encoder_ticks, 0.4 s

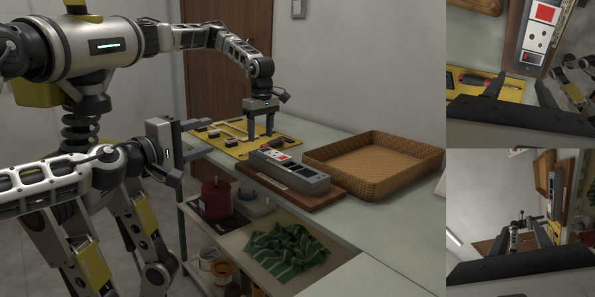R joints 17 60 -51 133 -10 3 -31, 358 -44 1029, 46 89 1, 0 0 -100, 48. L joints 93 73 -110 114 -97 73 6, 377 332 906, 1 0 -100, -58 -82 0, 62. Torso joints 446. Base. Camera 611 -598 1246, -34 86 -37, 93 36 -2
2236,2731,1470,3556,1929,2077,1692,48,3103,2877,796,3341,950,2882,2120,62,446,0,0,2048

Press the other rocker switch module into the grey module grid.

2236,2731,1470,3556,1929,2076,1692,48,3088,3093,794,3430,907,2891,2000,62,446,0,0,2048
